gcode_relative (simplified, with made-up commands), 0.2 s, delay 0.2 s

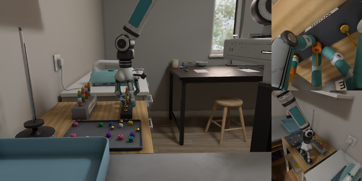R 544 -246 45, 0 0 -100, 99 -15 0, 20, tips 0 -18 146, 100 -33 140, 10 15 146, -10 14 146, -89 -29 145. Base. Camera 632 669 313, -14 -96 -24, -99 15 -2

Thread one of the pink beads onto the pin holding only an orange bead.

G91 G1 X3.4 Y21.0 Z29.0 A0.0 B0.0 C3.3 S23.2
M100 (index) 1.5 -0.4 -1.6
M100 (little) -5.9 -2.3 -4.3
